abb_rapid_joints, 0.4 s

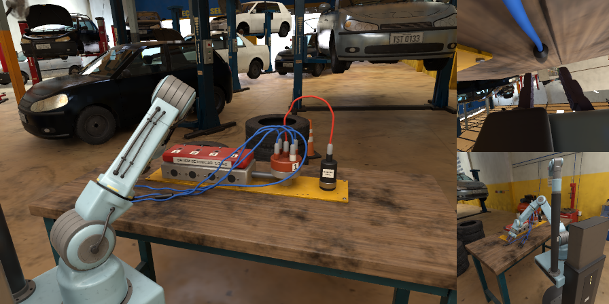R joints 8 45 55 115 18 17 91, 437 369 52, -8 71 -70, -100 -9 1, 38. Torso joints 482. Base. Camera -201 -666 529, 72 61 -33, 63 -78 -5
MoveAbsJ [7.7,44.8,54.6,115.1,17.7,16.6,90.7], vmax, fine, tool0;
g_MoveTo 38.4;
Set_torso [482.3];
Set_base [0.0,0.0,0.0];

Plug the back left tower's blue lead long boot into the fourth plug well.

MoveAbsJ [7.2,48.0,54.6,116.1,18.5,12.6,89.9], vmax, fine, tool0;
g_MoveTo 31.4;
